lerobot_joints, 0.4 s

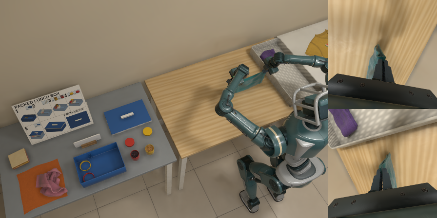R joints 111 26 -104 86 -86 78 -31, 558 -100 967, 30 0 -95, -95 -2 -30, 4. L joints 108 34 -99 89 -90 81 -34, 561 155 967, 30 1 -95, 95 2 30, 4. Torso joints 300. Base. Camera -412 1029 2601, 49 -19 -85, -38 -93 -1
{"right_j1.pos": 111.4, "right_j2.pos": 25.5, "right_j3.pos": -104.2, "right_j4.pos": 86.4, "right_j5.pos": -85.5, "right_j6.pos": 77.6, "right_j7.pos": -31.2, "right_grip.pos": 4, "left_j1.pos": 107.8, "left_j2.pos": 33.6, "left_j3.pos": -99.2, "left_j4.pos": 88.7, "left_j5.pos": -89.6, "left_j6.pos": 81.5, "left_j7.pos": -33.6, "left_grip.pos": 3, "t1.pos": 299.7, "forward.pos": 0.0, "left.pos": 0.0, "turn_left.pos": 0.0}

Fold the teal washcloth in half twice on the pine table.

{"right_j1.pos": 112.0, "right_j2.pos": 29.8, "right_j3.pos": -107.6, "right_j4.pos": 100.6, "right_j5.pos": -99.4, "right_j6.pos": 70.6, "right_j7.pos": -17.8, "right_grip.pos": 0, "left_j1.pos": 108.3, "left_j2.pos": 38.5, "left_j3.pos": -103.3, "left_j4.pos": 102.7, "left_j5.pos": -102.4, "left_j6.pos": 73.9, "left_j7.pos": -21.7, "left_grip.pos": 0, "t1.pos": 300.3, "forward.pos": 0.0, "left.pos": 0.2, "turn_left.pos": 0.0}
